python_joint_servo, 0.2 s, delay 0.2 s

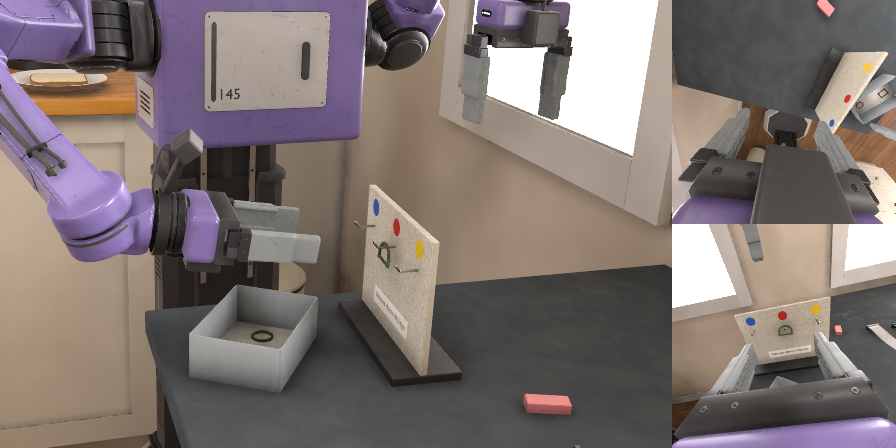R joints 108 49 45 86 45 -63 77, 576 -130 139, 14 98 -14, 99 -15 0, 80. L joints 146 2 22 69 14 -95 49, 572 134 263, 0 0 -100, 0 -100 0, 94. Torso joints 686. Camera 1407 -477 464, -85 41 -33, 41 91 5
right.servo_j([1.885, 0.851, 0.790, 1.507, 0.782, -1.101, 1.337])
right.gripper.move(0.080)
left.servo_j([2.541, 0.032, 0.392, 1.207, 0.251, -1.657, 0.859])
left.gripper.move(0.094)
torso.move(0.686)

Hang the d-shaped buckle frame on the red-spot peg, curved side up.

finish()
